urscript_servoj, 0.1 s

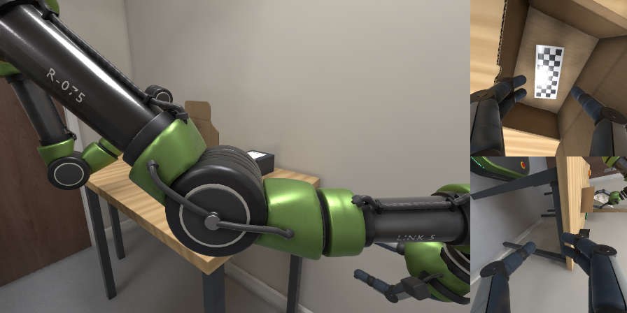R joints 39 40 54 17 -108 -128, 552 -448 26, -3 88 -47, -1 47 88, 39, tips 0 -29 145, 12 28 147, -12 27 146. L joints -6 4 129 -14 -95 -164, 490 207 84, 1 0 -100, 96 29 1, 69, tips 0 44 146, 12 -42 146, -12 -42 146. Torso joints 491. Base. Camera 164 -599 325, 57 78 -28, 81 -59 0
servoj([0.6876, 0.7004, 0.9352, 0.3025, -1.8811, -2.2299]) # right
rq_move(176) # right
set_thumb([0.000, -0.029, 0.145]) # right
set_index([0.012, 0.028, 0.147]) # right
set_middle([-0.012, 0.027, 0.146]) # right
servoj([-0.0963, 0.0687, 2.2545, -0.2461, -1.6503, -2.8590]) # left
rq_move(115) # left
set_thumb([0.000, 0.044, 0.146]) # left
set_index([0.012, -0.042, 0.146]) # left
set_middle([-0.012, -0.042, 0.146]) # left
set_torso([0.491])
set_base([0.000, 0.000, 0.0000])

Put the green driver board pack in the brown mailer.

servoj([0.6874, 0.7000, 0.9366, 0.3024, -1.8822, -2.2294]) # right
rq_move(175) # right
set_middle([-0.012, 0.028, 0.146]) # right
servoj([-0.0440, 0.1578, 2.3312, -0.3560, -1.8187, -2.8503]) # left
rq_move(113) # left
set_thumb([0.000, 0.044, 0.145]) # left
set_index([0.012, -0.043, 0.146]) # left
set_base([0.000, 0.000, -0.0002])
